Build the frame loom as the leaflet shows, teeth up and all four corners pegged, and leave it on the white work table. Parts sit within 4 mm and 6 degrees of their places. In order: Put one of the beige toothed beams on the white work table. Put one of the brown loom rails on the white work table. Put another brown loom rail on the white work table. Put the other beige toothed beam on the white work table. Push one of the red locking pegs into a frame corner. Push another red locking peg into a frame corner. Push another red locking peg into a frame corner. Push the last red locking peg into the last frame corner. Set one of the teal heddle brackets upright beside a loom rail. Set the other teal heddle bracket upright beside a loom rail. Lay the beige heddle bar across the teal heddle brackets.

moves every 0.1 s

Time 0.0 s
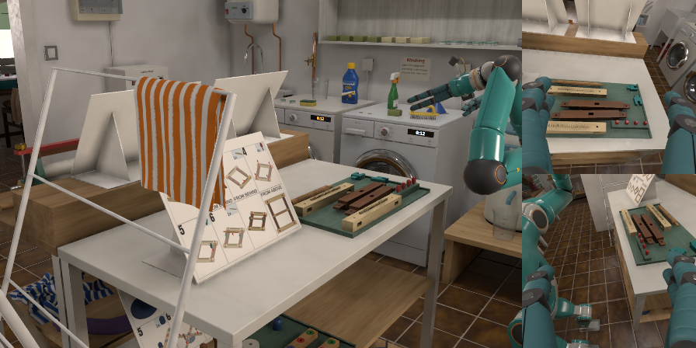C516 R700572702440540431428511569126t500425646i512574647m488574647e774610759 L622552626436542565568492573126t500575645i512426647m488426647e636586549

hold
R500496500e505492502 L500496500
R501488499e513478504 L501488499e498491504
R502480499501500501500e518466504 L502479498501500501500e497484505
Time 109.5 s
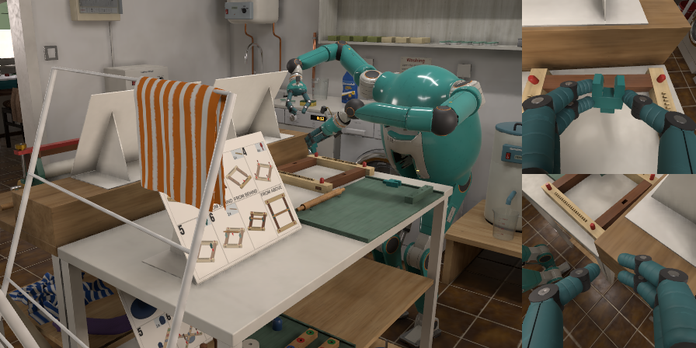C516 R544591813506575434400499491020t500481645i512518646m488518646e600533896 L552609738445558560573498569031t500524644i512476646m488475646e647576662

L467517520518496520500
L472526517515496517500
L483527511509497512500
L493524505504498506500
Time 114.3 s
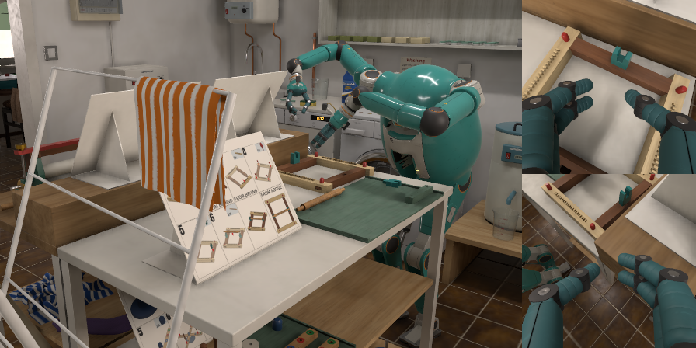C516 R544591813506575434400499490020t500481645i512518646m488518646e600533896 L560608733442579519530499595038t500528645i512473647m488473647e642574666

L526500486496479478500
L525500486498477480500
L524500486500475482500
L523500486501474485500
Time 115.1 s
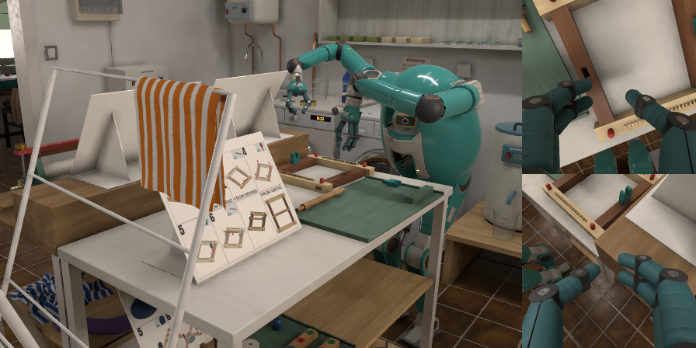C516 R544591813506575434400499490020t500481645i512518646m488518646e600533896 L581608720481598493457498590039t500528645i512473647m488473647e639565668

L520499487504471494500e509487493
L520499487505471494500e512491491
L520501486505471494500e515489489
L520500486505471495500e517490488
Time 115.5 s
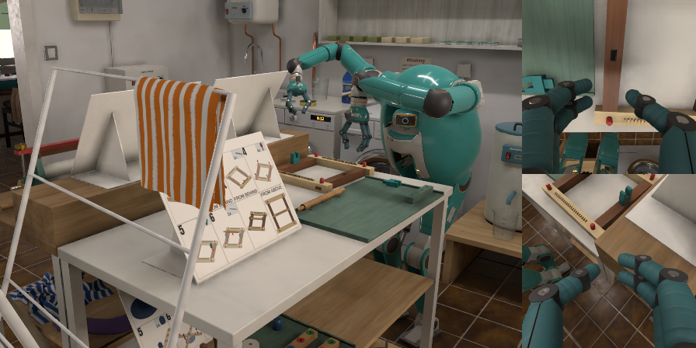C516 R544591813506575434400499490020t500481645i512518646m488518646e600533896 L589608714494600493423499564039t500528645i512473647m488473647e644560664

L520500487506471496500
L521500487507471497500
L520499487507472498500
L521500487507472498500
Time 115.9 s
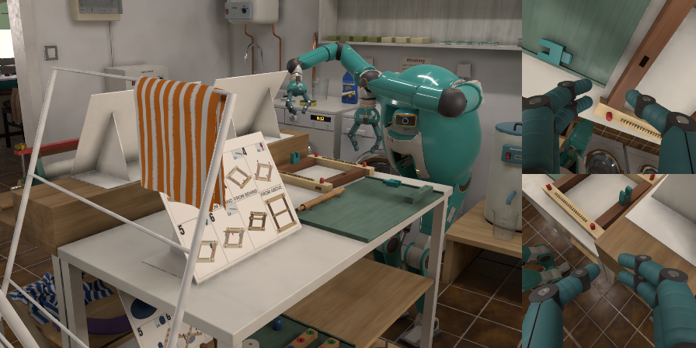C516 R544591813506575434400499490020t500481645i512518646m488518646e600533896 L598608709500600501403499526039t500528645i512473647m488473647e653559658

L521500486507471499500
L521500486507471500500
L521501486507471500500
L521501486507472501500
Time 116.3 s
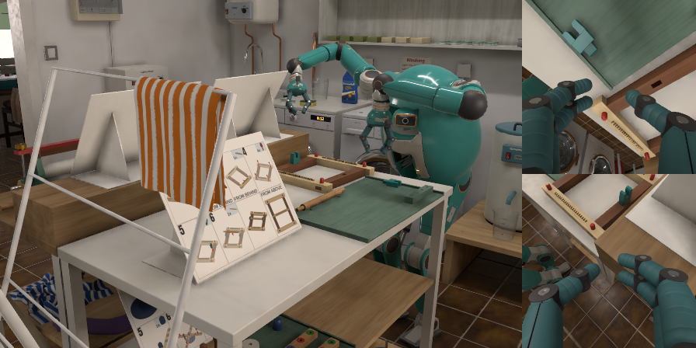C516 R544591813506575434400499490020t500481645i512518646m488518646e600533896 L607608703498599511402500482039t500528645i512473647m488473647e668560652

L521500486507472502500
L522500487507471503500
L522502487506471503500
L521509487505472504500
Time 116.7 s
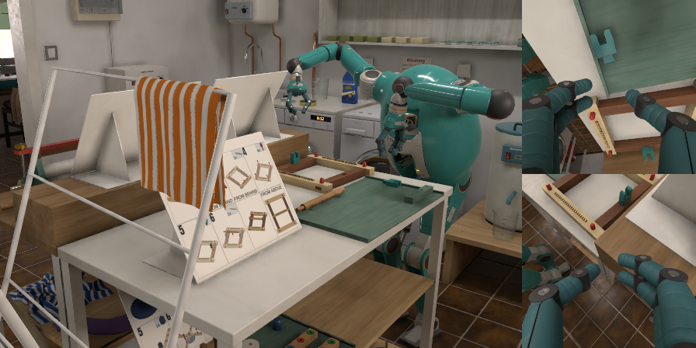C516 R544591813506575434400499490020t500481645i512518646m488518646e600533896 L616609697488598518418500443039t500528645i512473647m488473647e687558648

L519517488505475504500
L514528491504482503500
L508534495502489502500
L504532498
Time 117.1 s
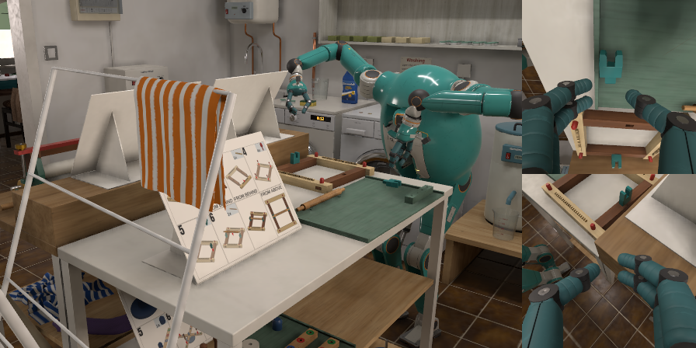C516 R544591813506575434400499490020t500481645i512518646m488518646e600533896 L622619694478596519437501422039t500528645i512473647m488473647e701559648

L501523500500499500500
L500512500
hold
hold
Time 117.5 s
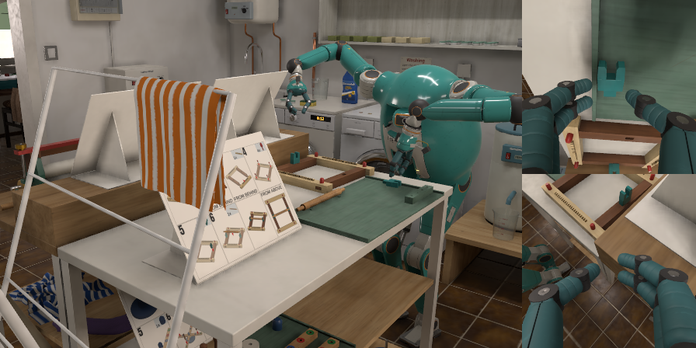C516 R544591813506575434400499490020t500481645i512518646m488518646e600533896 L623625694478596519438501421039t500528645i512473647m488473647e701562648

hold
L499503499
L499506498
L499507499
L499505500
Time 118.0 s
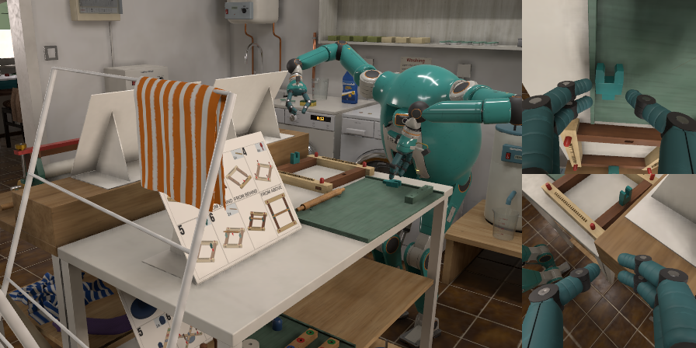C516 R544591813506575434400499490020t500481645i512518646m488518646e600533896 L622627693478596519438501422039t500528645i512473647m488473647e701563648

L500504500
L500504500
L500505500
L500505500
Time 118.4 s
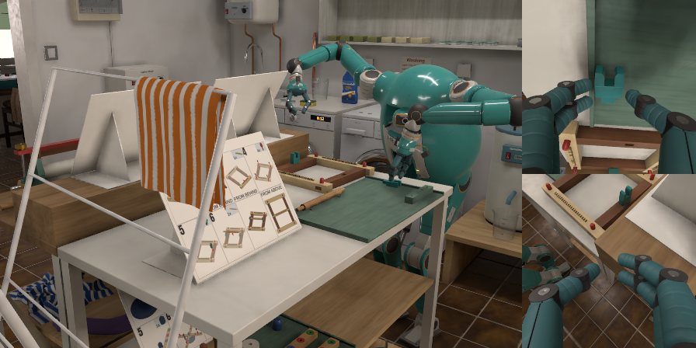C516 R544591813506575434400499490020t500481645i512518646m488518646e600533896 L622629693478596519438501422039t500528645i512473647m488473647e701564648

L500505500
L499505499
L495507494
L492509489
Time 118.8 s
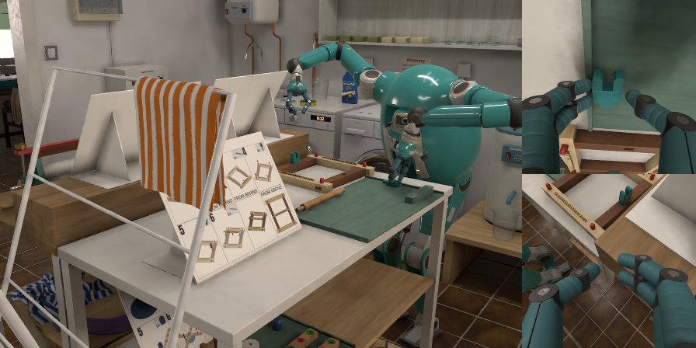C516 R544591813506575434400499490020t500481645i512518646m488518646e600533896 L621632692478596519438501421039t500528645i512472647m488473647e700565648

L494507492
hold
L499506497i500506500
Li500507500
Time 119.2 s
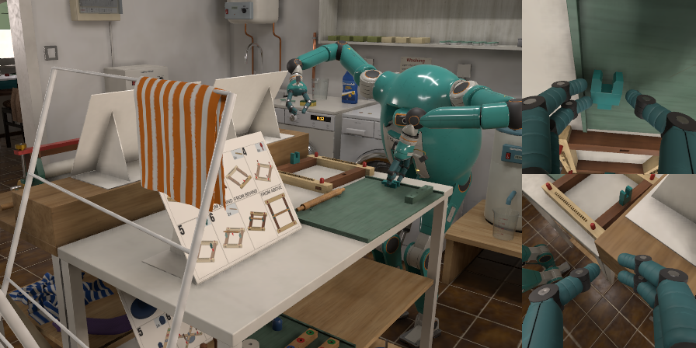C516 R544591813506575434400499490020t500481645i512518646m488518646e600533896 L620632691479596520438502422042t500528645i512467646m488473647e700566648

Li500508500
Li500510500
L500504498i500511500
L500497498i500512500m500499499
L499489498i500512500
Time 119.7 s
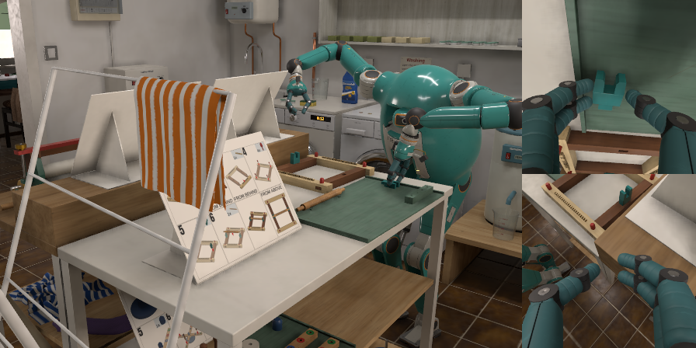C516 R544591813506575434400499490020t500481645i512518646m488518646e600533895 L620631690479596519438502421037t500528645i512476646m488472646e700566648

L499481500i500500501
L500482500i500496500
L501490500i500495500m500500501
hold
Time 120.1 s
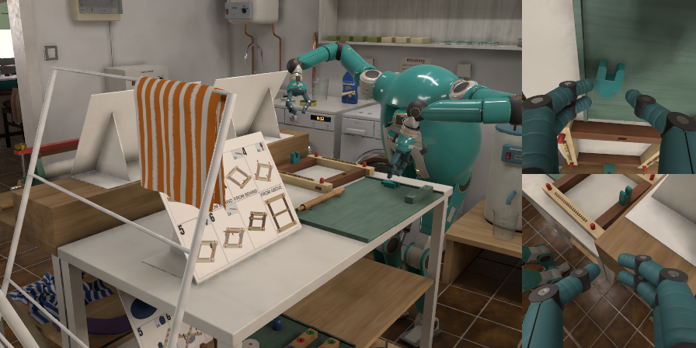C516 R544591813506575434400499491020t500481645i512518646m488518646e600533896 L620625690478596518438501421039t500528645i512474647m488472646e700563648

Li500498500
Lm500501500
L500501501500501500500t500504500i500496500m500497500
L499504500500505500500i500496500
L498509499500508500500
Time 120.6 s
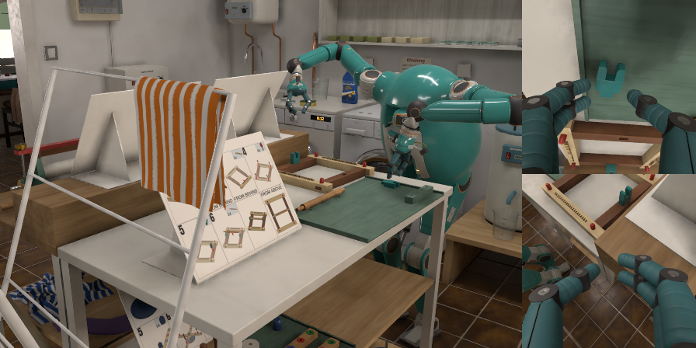C516 R544591813506575434400499490020t500481645i512518646m488518646e600533896 L620626690479596519436501423044t500531645i512470647m488470647e700563648

L498512499500509500500
L499514499500508500500
L500514500500505500500
L500513500
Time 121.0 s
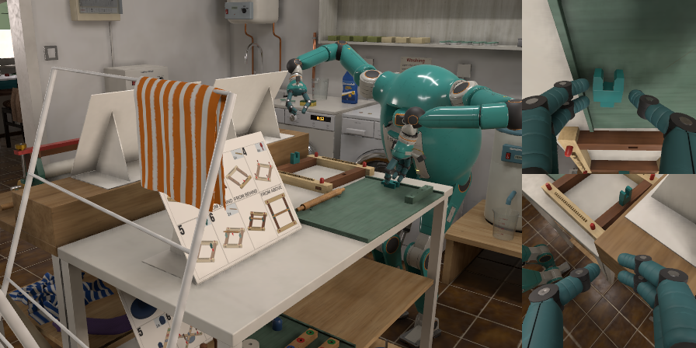C516 R544591813506575434400499490020t500481645i512518646m488518646e600533896 L619632690481596522428501431046t500532645i512469647m488469647e699567648

hold
L500503500
hold
Lt500492500i500505500m500505500
Lt500490500
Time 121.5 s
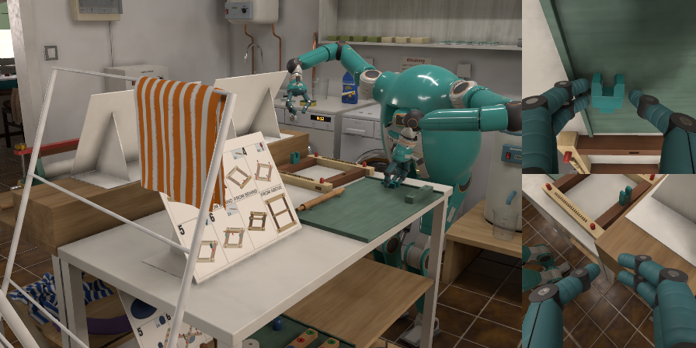C516 R544591813506575434400499490020t500481645i512518646m488518646e600533896 L619634690481596522428501431044t500531645i512470647m488470647e699568648

Lt500495500i500505500m500506500
Lt500496500i500505500m500506500
Lt500494498i500504499m500505498
Lt500481493i500512496m500513496
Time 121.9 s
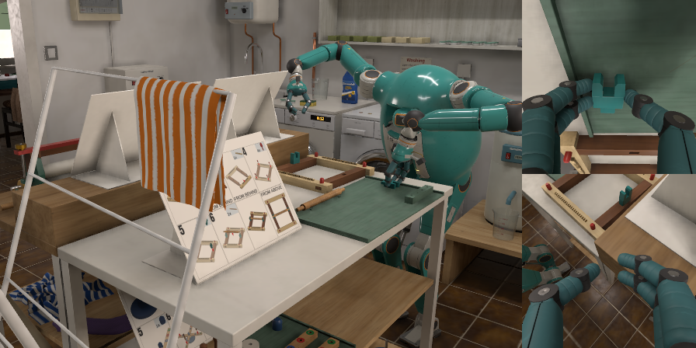C516 R544591813506575434400499490020t500481645i512518646m488518646e600533896 L619634690481596522428501431034t500525645i512474647m488474647e699568648

Lt500470486i500521492m500522492
Lt500468484i500524491m500525491
Lm500526491
Lt500470485i500525491
Lt500470486
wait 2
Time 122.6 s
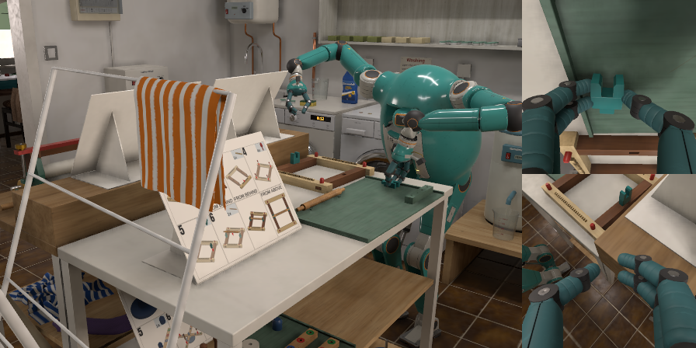C516 R544591813506575434400499490020t500481645i512518646m488518646e600533896 L619634690481596521428501431031t500522644i512475646m488474646e699568648

L500486500
L500471500
L500459500500501500500e500478501
L499454501499503499500
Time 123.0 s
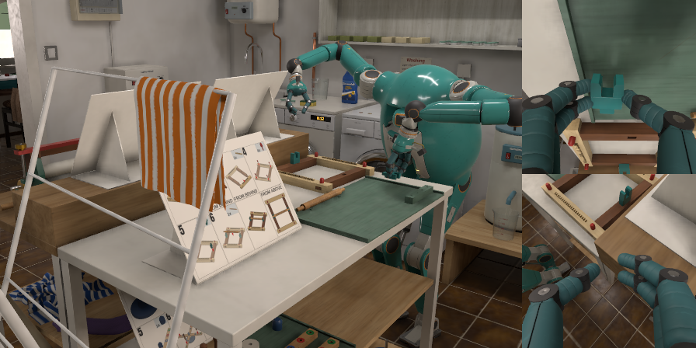C516 R544591813506575434400499490020t500481645i512518646m488518646e600533896 L619623690481596521427501431031t500522644i512475646m488474646e699562648

L496457502497512498500
L493467504496521496500
L490481505495527496500
L489491505494529496500
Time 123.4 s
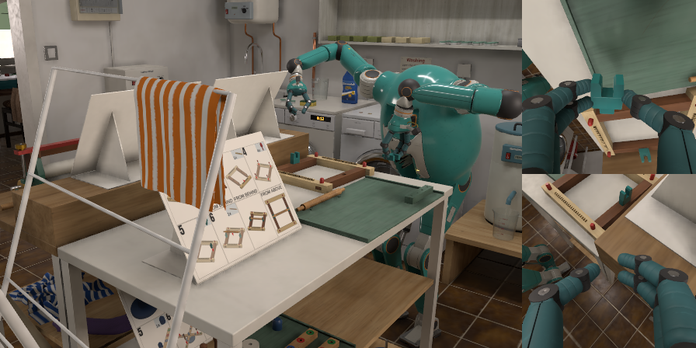C516 R544591813506575434400499490020t500481645i512518646m488518646e600533896 L617609691490598519412500453031t500522644i512475646m488474646e690559648

L489498505493529497500
L489499505492529498500
L490500506492529499500
L490500506492529500500
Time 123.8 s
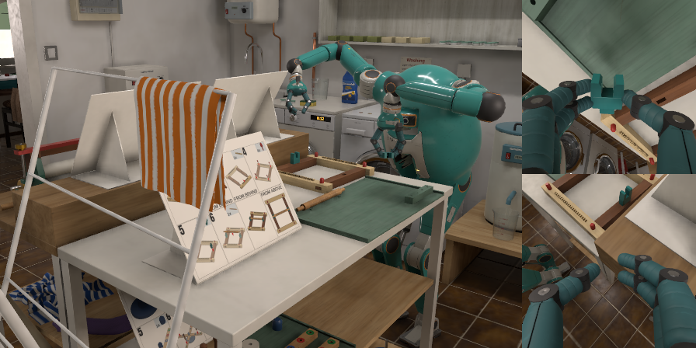C516 R544591813506575434400499490020t500481645i512518646m488518646e600533896 L612608693500599511400500495031t500522644i512475646m488474646e677561649

L491500505492529501500
L491500505492529501500e481497505
L491500505492529502500
L490500505492529503500
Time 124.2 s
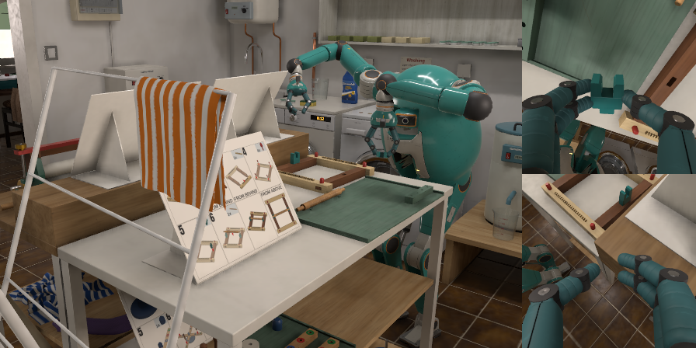C516 R544591813506575434400499490020t500481645i512518646m488518646e600533896 L608608695499600499407500538031t500522644i512475646m488474646e668560651

L491500505493529504500
L492501505494529505500
L491500505494529505500
L491500505495529506500
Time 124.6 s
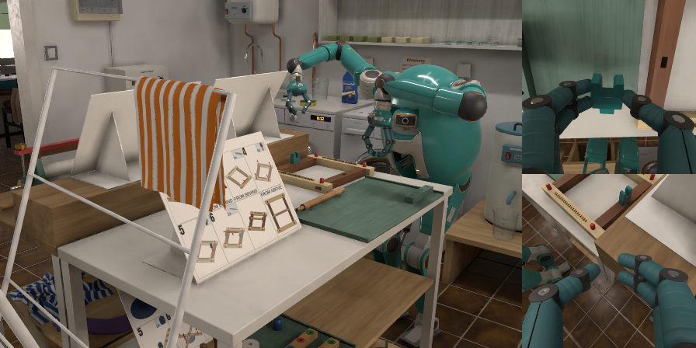C516 R544591813506575434400499490020t500481645i512518646m488518646e600533896 L604608697490599492432500574031t500522644i512475646m488474646e665561652

L491500505496529507500
L492501504496528507500
L491500504496528509500
L490500504496528511500
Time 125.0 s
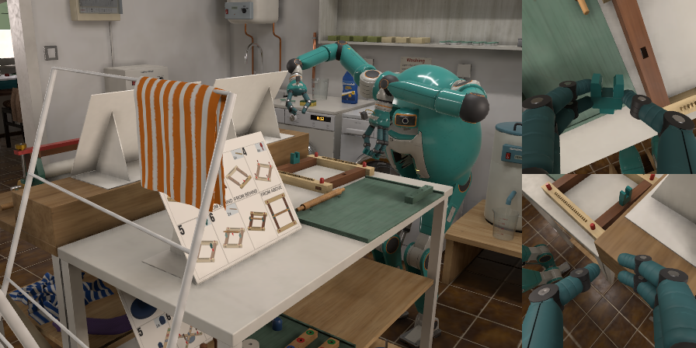C516 R544591813506575434400499490020t500481645i512518646m488518646e600533896 L600608699475597493469499595031t500522644i512475646m488474646e668562651

L488500503497527513500
L485501502498526515500e522505494
L482501500500525517500
L480501499501523519500
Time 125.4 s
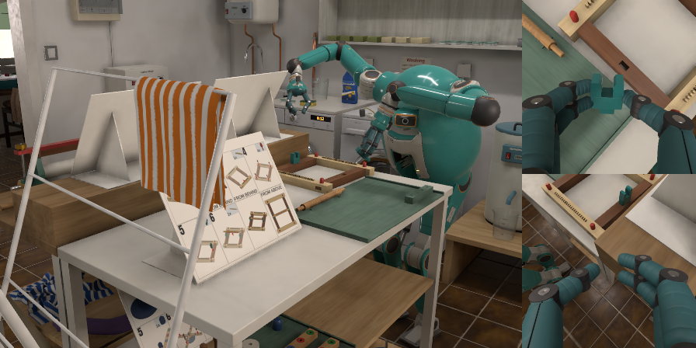C516 R544591813506575434400499490020t500481645i512518646m488518646e600533895 L593609701454589505508499600031t500522644i512475646m488474646e676565649

L482501499503521522500
L487502501505520523500
L493502505507519523500
L497502509508518523500
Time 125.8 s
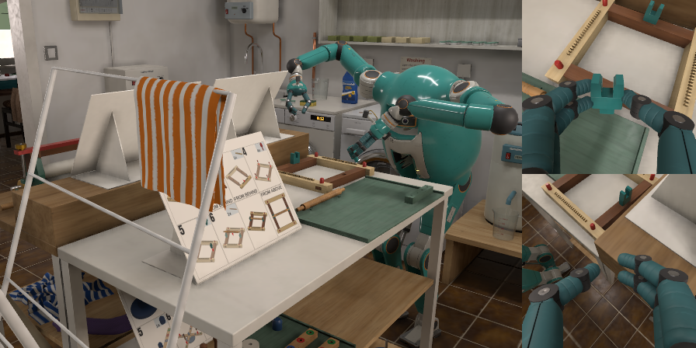C516 R544591813506575434400499490020t500481645i512518646m488518646e600533896 L587608702433568528537499593031t500522644i512475646m488474646e690571648

L498503509508516520500
L496503507509515517500
L493506505509514515500e507526504
L491514503508512514500e503548509
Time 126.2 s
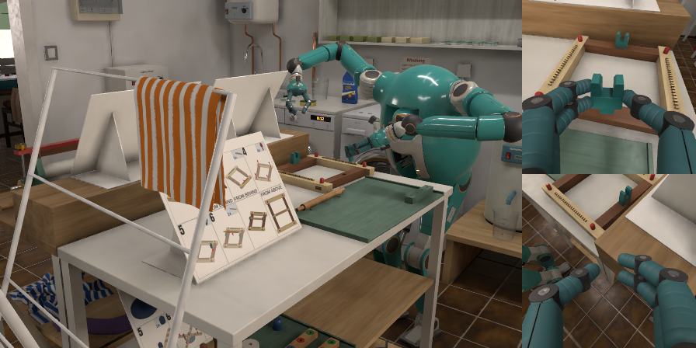C516 R544591813506575434400499490020t500481645i512518646m488518646e600533896 L585609706426544551557500582031t500522644i512475646m488474646e698579649

L491520503508511514500e500567518
L493522502507509511500e500564522
L497523501504505506500e500543518
L499518501502502503500e500522510
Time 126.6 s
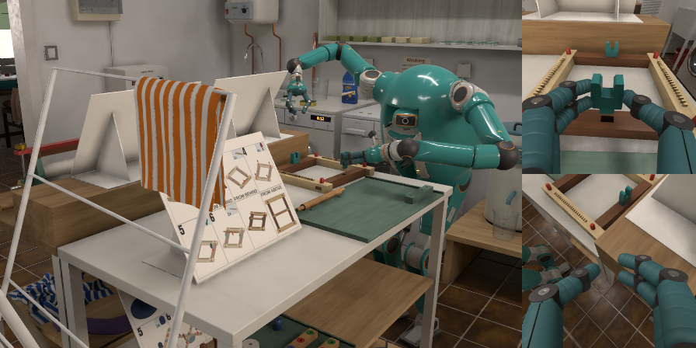C516 R544591813506575434400499491020t500481645i512518646m488518646e600533896 L582618707427528563566501575031t500522644i512475646m488474646e698602656

L500509501e500508504
Le499501501
hold
hold
L500501500499500499500
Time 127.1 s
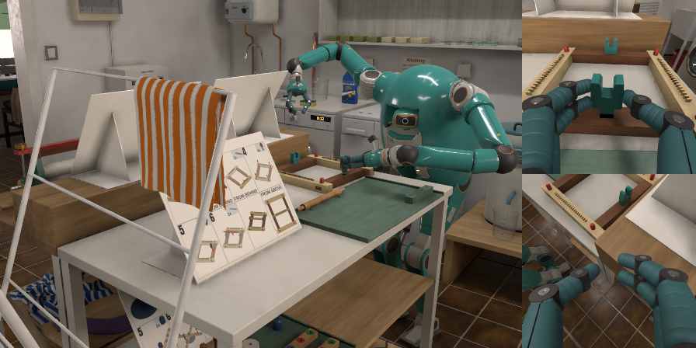C516 R544591813506575434400499490020t500481645i512518646m488518646e600533896 L582620707427526563566501575031t500522644i512475646m488474646e698605657

L499503501
L499505501499500500500t500471487m500527490
L499506500
L500506500
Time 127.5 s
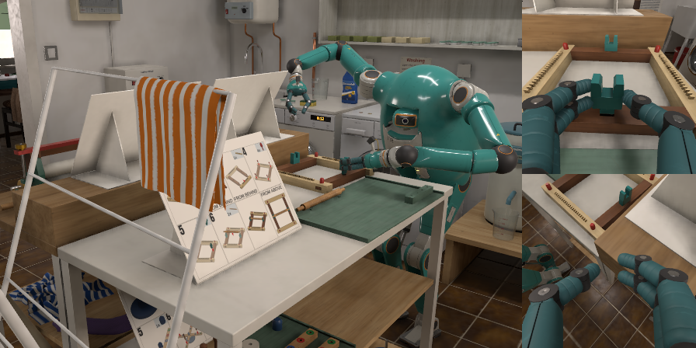C516 R544591813506575434400499490020t500481645i512518646m488518646e600533896 L582622707427528563566502575031t500523644i512475646m488474646e698605657

L500506500
L500506500
L500506500
L500506500
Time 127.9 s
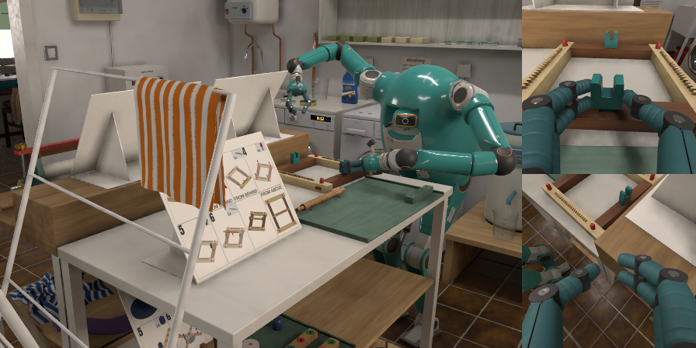C516 R544591813506575434400499490020t500481645i512518646m488518646e600533896 L582624707427527563566502575031t500523644i512475646m488474646e698607658

L500506500
L500505500
L500504500
hold
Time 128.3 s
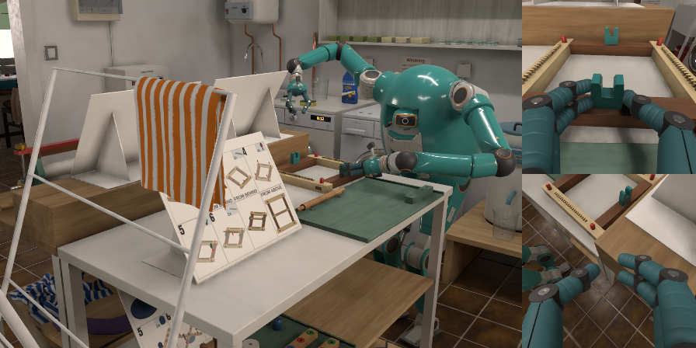C516 R544591813506575434400499490020t500481645i512518646m488518646e600533896 L582626707427527563566502575031t500523644i512475646m488474646e698608659

L500501500
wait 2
Lt500483494i500515495m500515495
Lt500498500i500502500m500502500
Lt500501500i500499500m500499500
Lt500502500i500498500m500498500
Lt500503500i500497500m500497500
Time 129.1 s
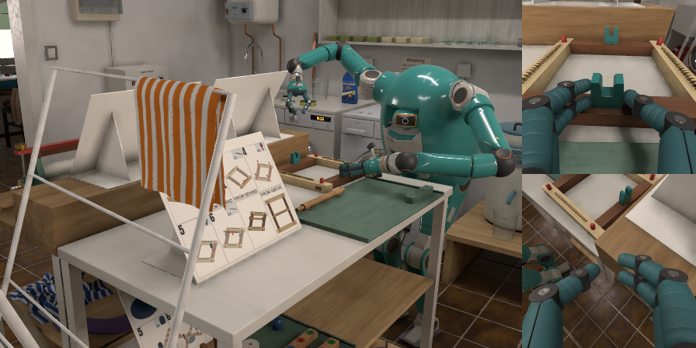C516 R544591813506575434400499490020t500481645i512518646m488518646e600533896 L582627707427528563566502575036t500525645i512472646m488472647e698608659

Lt500506500i500495500m500495500
Lt500506500m500496500
Li500498500m500498500
hold
Lt500501501
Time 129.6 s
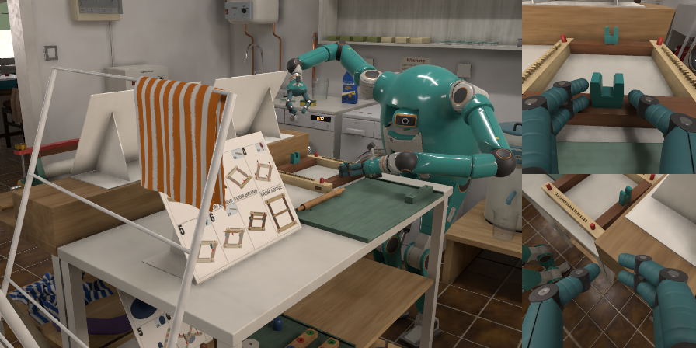C516 R544591813506575434400499490020t500481645i512518646m488518646e600533896 L582627707427528563566502575047t500532645i512468646m488468647e698608659

hold
hold
L500487500
L500473499499500499500
L498462495496498496500
